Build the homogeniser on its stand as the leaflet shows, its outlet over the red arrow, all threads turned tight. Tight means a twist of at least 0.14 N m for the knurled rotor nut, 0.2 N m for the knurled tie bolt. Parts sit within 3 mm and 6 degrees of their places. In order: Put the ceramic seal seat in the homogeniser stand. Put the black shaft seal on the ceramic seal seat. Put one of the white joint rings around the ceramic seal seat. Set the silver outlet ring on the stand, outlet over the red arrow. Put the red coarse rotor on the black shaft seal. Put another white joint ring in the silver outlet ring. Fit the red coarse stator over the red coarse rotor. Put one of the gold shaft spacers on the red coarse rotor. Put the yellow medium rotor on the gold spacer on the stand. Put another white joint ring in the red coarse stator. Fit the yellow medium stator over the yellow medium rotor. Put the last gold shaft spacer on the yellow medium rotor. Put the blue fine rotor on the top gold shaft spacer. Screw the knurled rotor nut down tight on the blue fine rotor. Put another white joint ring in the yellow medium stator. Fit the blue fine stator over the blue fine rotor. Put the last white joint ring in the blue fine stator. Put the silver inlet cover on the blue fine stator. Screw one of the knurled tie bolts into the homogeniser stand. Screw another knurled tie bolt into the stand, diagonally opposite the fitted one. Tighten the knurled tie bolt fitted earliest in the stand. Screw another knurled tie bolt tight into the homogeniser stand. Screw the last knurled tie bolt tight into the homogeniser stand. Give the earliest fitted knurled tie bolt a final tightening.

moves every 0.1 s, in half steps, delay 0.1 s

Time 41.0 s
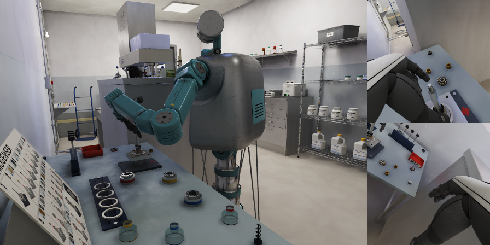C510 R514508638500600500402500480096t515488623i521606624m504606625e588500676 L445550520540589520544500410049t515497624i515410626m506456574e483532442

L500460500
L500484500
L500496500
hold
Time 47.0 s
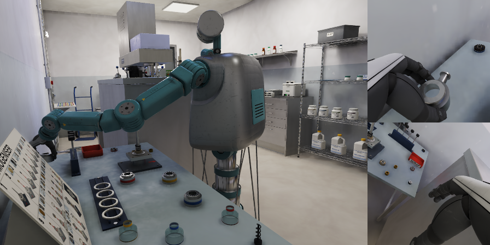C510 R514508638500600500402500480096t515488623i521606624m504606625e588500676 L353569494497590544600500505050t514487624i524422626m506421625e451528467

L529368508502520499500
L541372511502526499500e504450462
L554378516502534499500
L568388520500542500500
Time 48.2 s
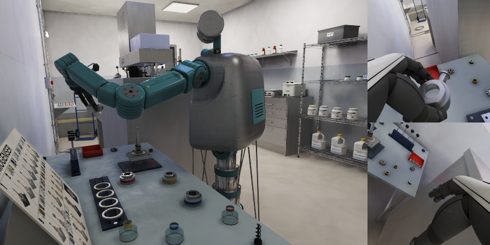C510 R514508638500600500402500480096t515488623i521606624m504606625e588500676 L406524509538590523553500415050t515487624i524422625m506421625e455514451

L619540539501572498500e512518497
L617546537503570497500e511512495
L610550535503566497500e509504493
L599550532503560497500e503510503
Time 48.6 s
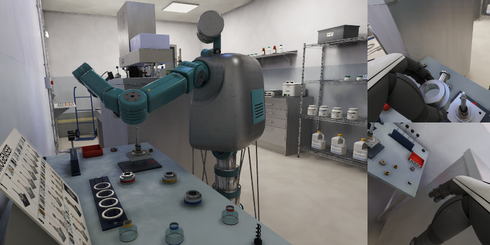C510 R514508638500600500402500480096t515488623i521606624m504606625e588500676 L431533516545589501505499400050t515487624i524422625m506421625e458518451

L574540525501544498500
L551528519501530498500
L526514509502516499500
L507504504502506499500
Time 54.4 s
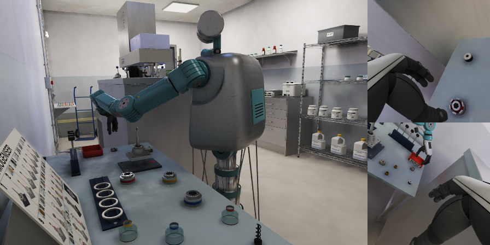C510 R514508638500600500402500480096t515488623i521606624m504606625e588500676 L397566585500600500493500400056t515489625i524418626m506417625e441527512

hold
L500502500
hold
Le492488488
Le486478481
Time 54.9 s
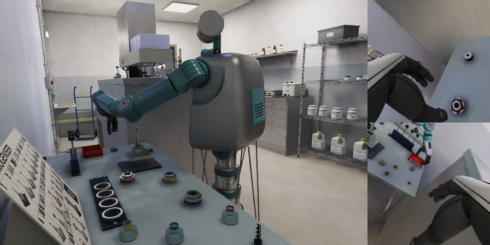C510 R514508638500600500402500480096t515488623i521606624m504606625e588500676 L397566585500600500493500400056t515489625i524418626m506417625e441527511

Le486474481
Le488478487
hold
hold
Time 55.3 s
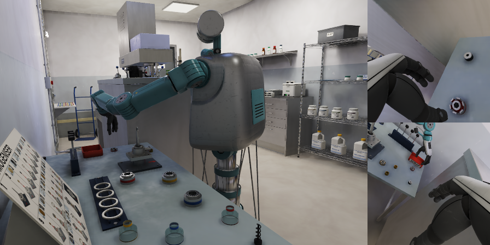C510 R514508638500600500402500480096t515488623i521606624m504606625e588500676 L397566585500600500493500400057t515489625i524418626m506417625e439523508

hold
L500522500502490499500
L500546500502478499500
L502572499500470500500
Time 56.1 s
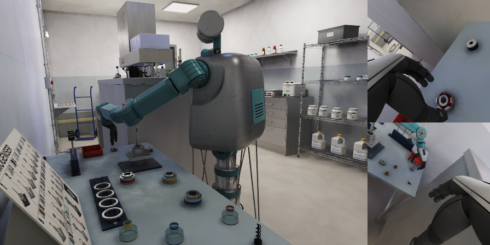C510 R514508638500600500402500480096t515488623i521606624m504606625e588500676 L397584585501600500518500402057t515489625i524418626m506417625e443532505

hold
hold
L500500500
hold
L500508500t500495500i500505500m500505500
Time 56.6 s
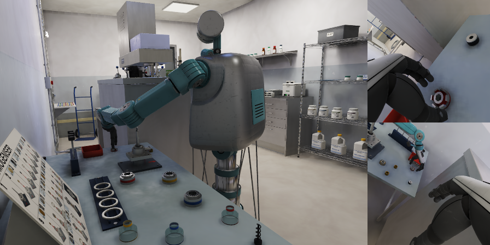C510 R514508638500600500402500480096t515488623i521606624m504606625e588500676 L397586585500600500519500402057t515489625i524418626m506417625e444532505

L501518502
L499526502t500495500i500505500m500505500
L499526502501500502500t500496500i500504500m500504500
L498520501m500502499
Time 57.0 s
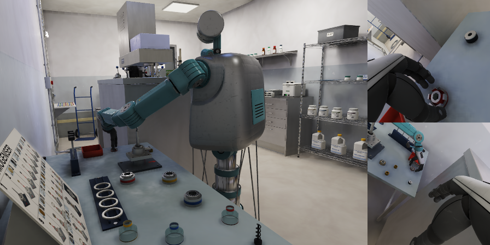C510 R514508638500600500402500480096t515488623i521606624m504606625e588500676 L397590586500600500519500402047t515484625i524423626m506422625e445534507

Lt500499500m500502500
Lt500497500i500502500m500502500
Lt500498500i500504500
Lt500492500i500509500m500507500
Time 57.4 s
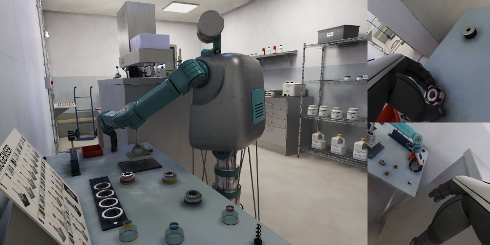C510 R514508638500600500402500480096t515488623i521606624m504606625e588500676 L397591586500600500519500402042t515482625i524426626m506425625e445534507

Lt500488500i500506500m500511500
Li500507500
Lt500498499i500503499m500500499
Lt500493498i499505499m500501499
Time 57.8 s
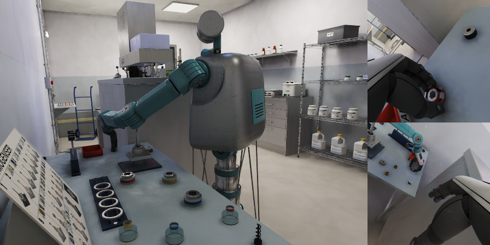C510 R514508638500600500402500480096t515488623i521606624m504606625e588500676 L397591586500600500519500402032t515478626i524432626m506431626e445534507

Lt501487497i499507498m500504498
Lt501484496i499508498m500506498
L500498500t501489498i499506499m500504499
L500482500e493488491
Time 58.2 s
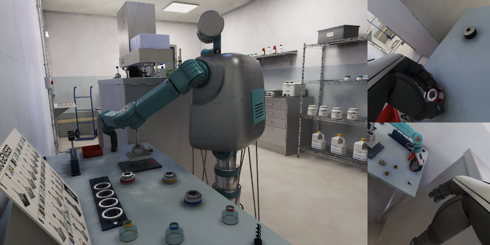C510 R514508638500600500402500480096t515488623i521606624m504606625e588500676 L397591586500600500519500402031t515477625i524432626m506431625e445534507

L500460500
L499434498i499507498
L500418500
L498412501t501488497m500505498
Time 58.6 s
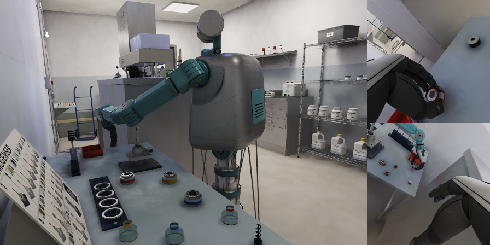C510 R514508638500600500402500480096t515488623i521606624m504606625e588500675 L397579585499600500520500402031t515477625i524432626m506431625e442529504

L500418500t502486497i499508498m500506498
L499436498
L500456500
L500478500
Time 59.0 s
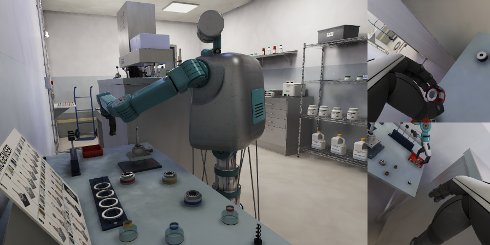C510 R514508638500600500402500480096t515488623i521606624m504606625e588500675 L397567585499600500519501402031t515477625i524432626m506431625e440525503

hold
hold
hold
B497502505
B490507518
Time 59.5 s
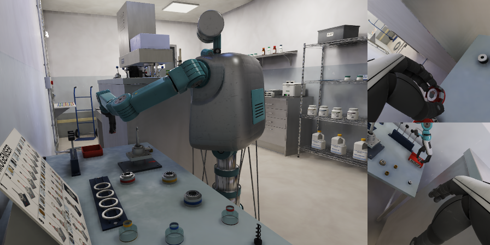C510 R514508638500600500402500480096t515488623i521606624m504606625e588500675 L397565585500600500520500402031t515477625i524432626m506431625e440524502

B480514536
B471520550
B466523558
B466523559
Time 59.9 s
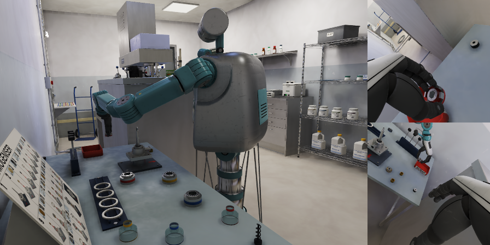C510 R508508622500600500405500468096t515488623i521606624m504606625e575500666 L398565556500600500531500405031t515477625i524432626m506431625e452524474

B471520552
B479515538
B489507520
hold
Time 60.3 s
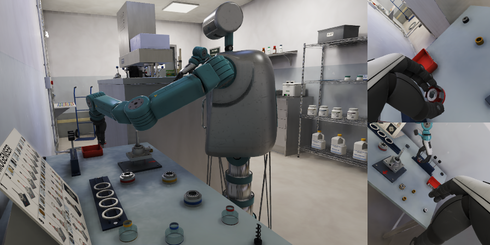C510 R503508601500600500411500455096t515488623i521606624m504606625e564500657 L403565520499600501544501410031t515477625i524432626m506431625e466525451

hold
hold
hold
hold
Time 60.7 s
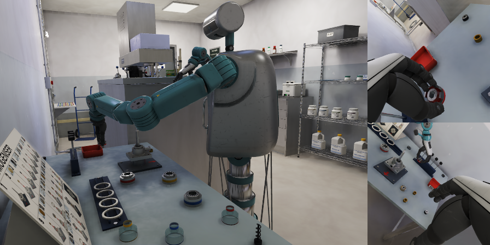C510 R503508603500600500411500455096t515488623i521606624m504606625e564500658 L403565521500600500544500410031t515477625i524432626m506431625e466524452

hold
hold
hold
L502496499
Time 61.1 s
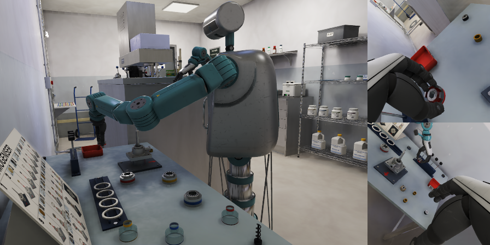C510 R503508602500600500411500455096t515488623i521606624m504606625e564500658 L403565521500600500544500410031t515477625i524432626m506431625e466524452

L510476499
L521452500500498500500
L545430498500496500500
L568418499500496500500
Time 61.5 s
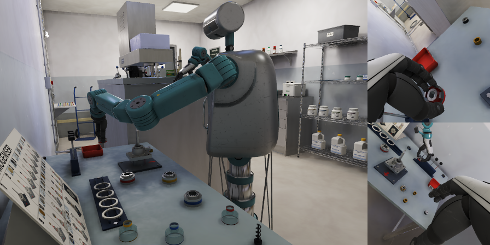C510 R503508602500600500411500455096t515488623i521606624m504606625e564500658 L407558521499600500545501411031t515477625i524432626m506431625e466523448

L587420498499494498500
L597426497499492498500
L605438497499492498500
L608450498499494498500
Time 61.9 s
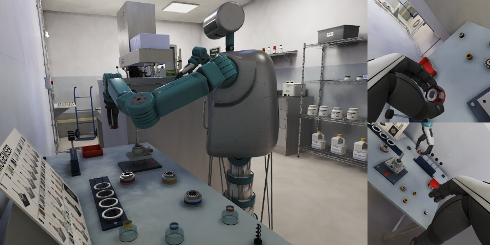C510 R503508602500600500411500455096t515488623i521606624m504606625e564500658 L425542520499600500549501413031t515477625i524432626m506431625e468520439

L597474497499494498500
L578498496501494498500
L549522498
L525532501
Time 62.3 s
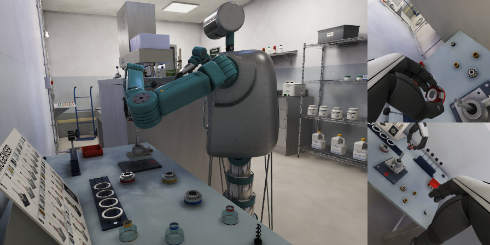C510 R503508602500600500411500455096t515488623i521606624m504606625e564500658 L442538520499600500553501415031t515477625i524432626m506431625e470520435

L511524501499500498500
hold
L500500500499500498500
L500500500
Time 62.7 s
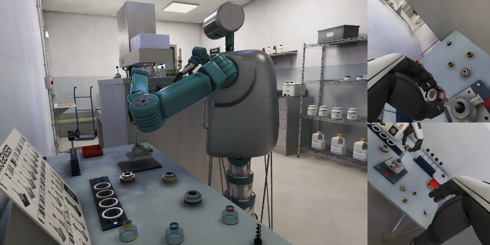C510 R503508602500600500411500455096t515488623i521606624m504606625e564500658 L445542520500600500553501415031t515477625i524432626m506431625e472522434

hold
L502506499500498500500
L504518499501492502500
L504532499499490502500
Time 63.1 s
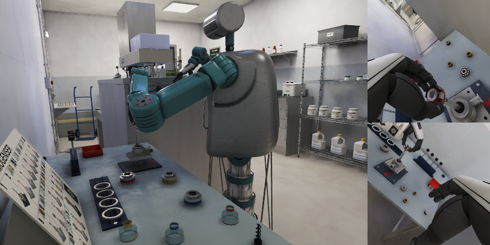C510 R503508602500600500411500455096t515488623i521606624m504606625e564500658 L445542520500600500554500416031t515477625i524432626m506431625e472522434

L502540499
L501544502
L500546500
L502556499
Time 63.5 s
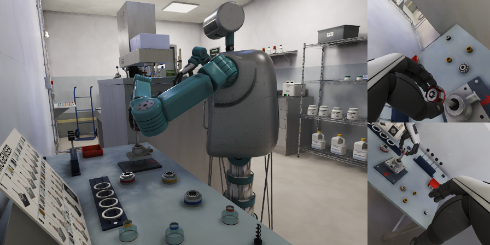C510 R503508602500600500411500455096t515488623i521606624m504606625e564500658 L446550520499600500558500418030t515477624i524432626m506431625e474525433

L502568499
L502566499t503486497m500506498
L502552499
L502532499
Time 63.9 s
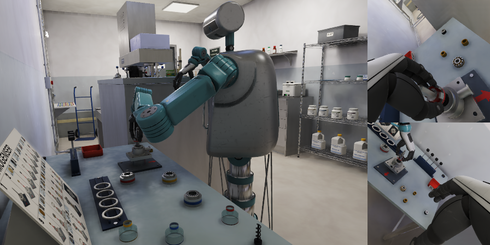C510 R503508602500600500411500455096t515488623i521606624m504606625e564500658 L446564520499600500558500418030t515477624i524432626m506431625e479531431

hold
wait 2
Lt501493499i499504499m500503499
Lt501500500i500501500m500501500
Lt500501500i500499500m500499500
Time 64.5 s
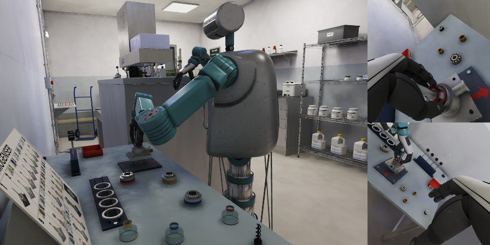C510 R503508602500600500411500455096t515488623i521606624m504606625e564500658 L446567520499600500557500418031t515477625i524431626m506430625e479531431

Lt500502500i500499500m500498500
Lt500502500i500498500m500498500
L500500500t500503500i500497500m500498500
Lt500508500i500490500m500492500
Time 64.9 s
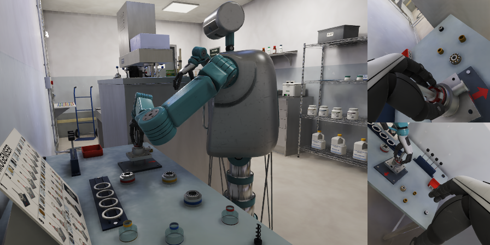C510 R503508602500600500411500455096t515488623i521606624m504606625e564500658 L446567520499600500557500418036t515479625i524429626m507428626e480531431

Lm500492500
hold
hold
hold
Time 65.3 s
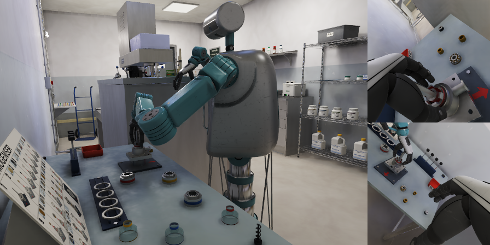C510 R503508602500600500411500455096t515488623i521606624m504606625e564500658 L446567520499600500557500418052t515487625i524420626m507420626e479531431

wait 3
L500486500
L500460500e485480500
L500430500
L500406500
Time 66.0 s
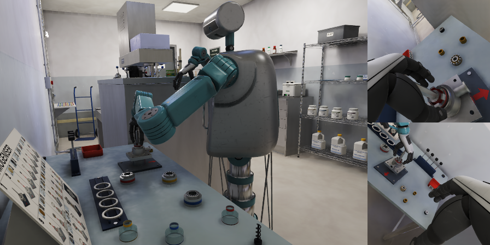C510 R503508602500600500411500455096t515488623i521606624m504606625e564500658 L446563520499600500558500418052t515487625i524420626m507420626e478530431

L500406500
L500426500
L500456500
L500480500
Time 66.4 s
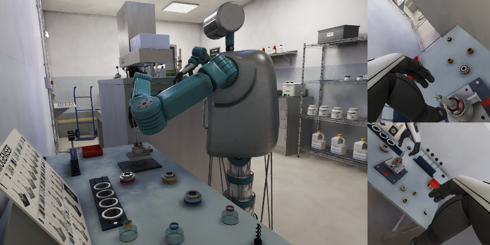C510 R503508602500600500411500455096t515488623i521606624m504606625e564500658 L446545520499600500557500418052t515487625i524420626m507420626e473523433

hold
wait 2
Li499499500m500501499
Lt500506501i498492501m499511495
Lt500515500i495483500m498526481
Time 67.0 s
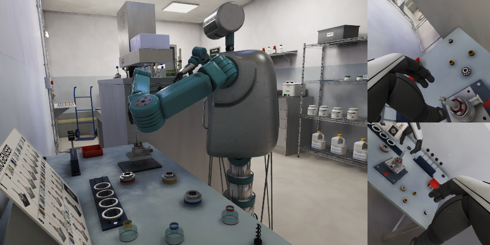C510 R503508602500600500411500455096t515488623i521606624m504606625e564500658 L446543520499600500557500418052t515487625i524419626m507421625e472522434

Lt500521499i493479498m499533463
Lt500519498i494483497m501523458
Lt500512498i496491498m501510470
Li498497499
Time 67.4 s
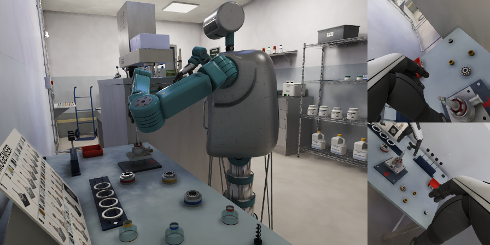C510 R503508602500600500411500455096t515488623i521606624m504606625e564500658 L446543520499600500557500418066t515507624i517398625m505454589e472522434

Lm500501495
hold
L495504491501494498500t500495501i500505501
L491512476505484495500t500489501i500510501
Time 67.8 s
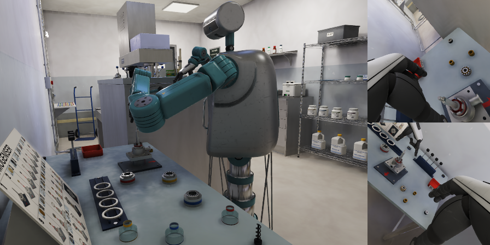C510 R503508602500600500411500455096t515488623i521606624m504606625e564500658 L446543520499600500558500418071t515512623i516395624m506456575e472522433

L483522455506472492500t500492501i500508501
L476530436510460491500t500494500i500507500
L470538417513448488500t500495500i500505500
L466546404515440487500t500496501i500506501m500500499
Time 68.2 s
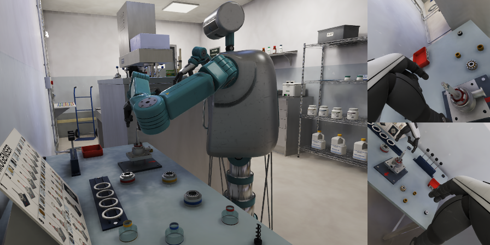C510 R503508602500600500411500455096t515488623i521606624m504606625e564500658 L442548509505600506575500434055t515502624i516406625m506456575e481522422

L465552398518436489500t500498500i500501500m501500500
L464556396521434492500t500499500
L466558395521434494500
L467560397520434496500e550450450
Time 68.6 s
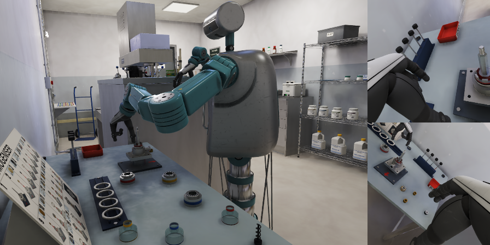C510 R503508602500600500411500455096t515488623i521606624m504606625e565500658 L434559489506597523597500475051t515498625i516408625m507456574e495515407

L469562399520436498500m499500500
L470566402521438502500
L472568410518442503500
L475570420516448504500
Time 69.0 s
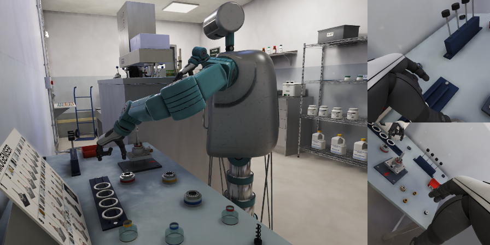C510 R503508602500600500411500455096t515488623i521606624m504606625e564500658 L427572468493593537598499520051t515498625i516408625m506457574e501508401

L481564439512460505500
L490554463507474504500
L495536483503486503500
L498518494
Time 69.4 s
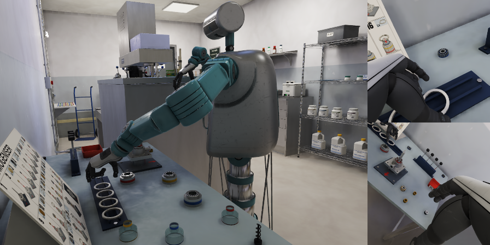C510 R503508602500600500411500455096t515488623i521606624m504606625e564500658 L424583458482589541591499542051t515498625i516408625m506457574e504513402

hold
hold
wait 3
L501498502
hold
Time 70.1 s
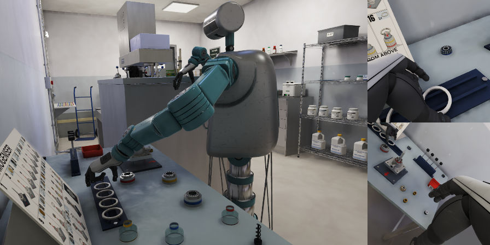C510 R503508602500600500411500455096t515488623i521606624m504606625e564500658 L423586457480589541590500544051t515498625i516408625m506457574e504515402

hold
L498500501
hold
hold
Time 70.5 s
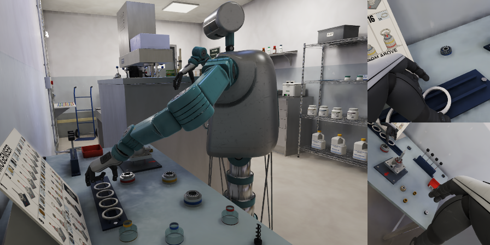C510 R503508602500600500411500455096t515488623i521606624m504606625e564500658 L423585457480589541590500544051t515498625i516408625m506457574e504515402

L500518500t500496500i500506500
L498532501t500493500i500509500
L499526502t500489500i500513500
L500510500t500489500i500513500
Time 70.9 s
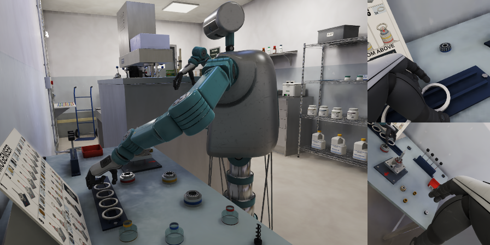C510 R503508602500600500411500455096t515488623i521606624m504606625e564500658 L423590458480589541590500544040t515492625i516417625m506457574e505519403

Lt500490500i500505500
Lt500501500i500501500
Lt500497500i500505500m500500498
Lt500493499i500510499m501500497
Lt500490499i500510499
